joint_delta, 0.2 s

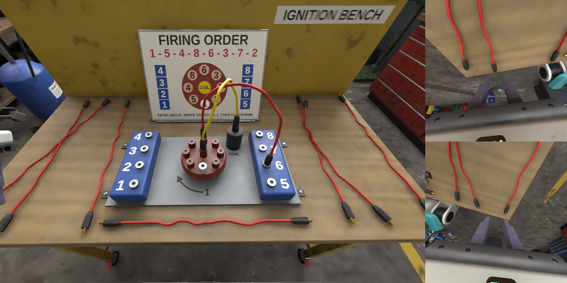R joints 106 68 -113 68 99 -114 -10, 351 -546 129, -49 2 -87, 11 -99 -9, 38. L joints 109 66 -131 74 105 -110 0, 304 533 83, -64 2 -77, -3 -100 0, 38. Torso joints 373. Base. Head 0 50. Camera 147 0 488, 64 0 -77, 0 -100 0

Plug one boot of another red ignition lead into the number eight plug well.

R459470483413474501503500
